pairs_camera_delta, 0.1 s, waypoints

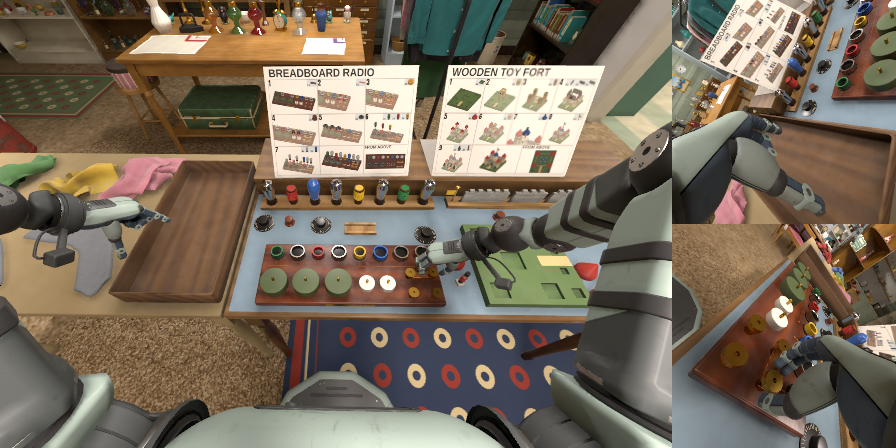R 243 117 639, 0 59 81, -98 -16 11, 34, tips 12 16 105, 20 62 105, 6 62 105, -9 34 55. L -380 23 508, 0 59 81, -52 69 -51, 61, tips 12 11 103, 13 -89 104, 5 -36 62, -9 -34 55. Base. Camera 1398, 0 -59 -80

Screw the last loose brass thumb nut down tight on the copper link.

R: position x=-1 y=+0 z=+0 rotation rx=+0.0 ry=-22.2 rz=-30.5 grip=+1 thumb thumb_x=+0 thumb_y=+0 thumb_z=+0 index index_x=+0 index_y=+0 index_z=+0 middle middle_x=+0 middle_y=+0 middle_z=+0 ring ring_x=+0 ring_y=+0 ring_z=+0 | L: position x=-1 y=+0 z=+0 rotation rx=+0.0 ry=+0.5 rz=+0.2 grip=+1 thumb thumb_x=+0 thumb_y=+0 thumb_z=+0 index index_x=+0 index_y=-1 index_z=+0 middle middle_x=+0 middle_y=+0 middle_z=+0 ring ring_x=+0 ring_y=+0 ring_z=+0 | base forward=+0 left=+0 turn_left=+0.0
